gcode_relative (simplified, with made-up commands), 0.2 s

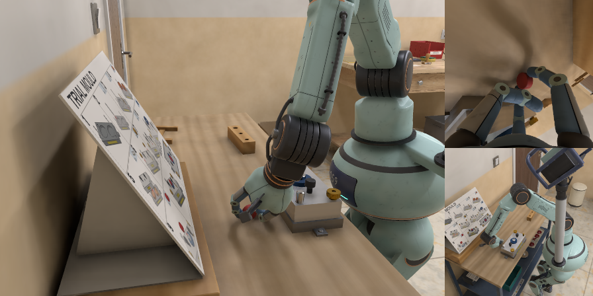R 374 219 16, 15 -52 -84, 23 -81 54, 37, tips 0 29 102, 22 12 149, -22 13 149. Base. Camera 562 871 428, -17 -92 -36, -98 18 0

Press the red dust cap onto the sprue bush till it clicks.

G91 G1 X0.0 Y0.0 Z0.0 A0.0 B0.0 C0.0 S21.4
M100 (index) -0.8 -1.5 0.3
M100 (middle) 1.1 -0.8 0.7
